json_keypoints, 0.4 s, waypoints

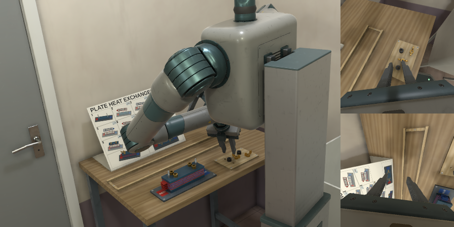R 519 -269 160, 43 17 -89, -87 32 -37, 68. L 312 -249 60, 16 -44 -88, -95 -33 0, 32. Base. Camera -593 990 864, 66 -66 -37, -73 -68 -9
{"right": {"points": [467.5, -290.0, 266.6, 557.9, -283.5, 176.4, 481.0, -255.4, 144.3]}, "left": {"points": [293.6, -195.3, 166.0, 287.9, -257.1, 60.1, 336.7, -240.2, 60.3]}, "base": [0.0, 0.0, 0.000]}

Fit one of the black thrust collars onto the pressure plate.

{"right": {"points": [467.5, -290.2, 266.6, 557.9, -283.7, 176.4, 481.0, -255.6, 144.3]}, "left": {"points": [293.6, -195.0, 134.3, 287.9, -256.9, 28.5, 336.7, -240.1, 28.7]}, "base": [0.0, 0.1, 0.000]}
